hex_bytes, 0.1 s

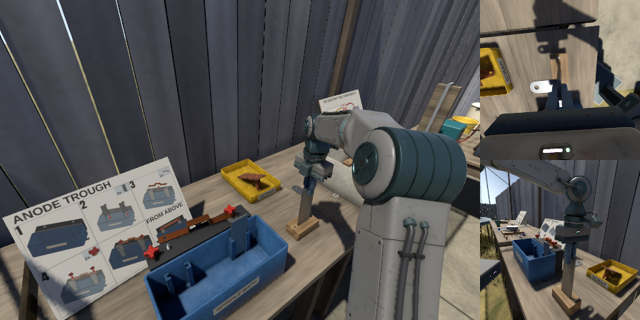R 226 480 573, 1 100 -3, 57 -3 -82, 6. Base. Camera 656, 0 53 85, 100 0 0

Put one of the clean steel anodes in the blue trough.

7CB8036D9800800800FFF800800800
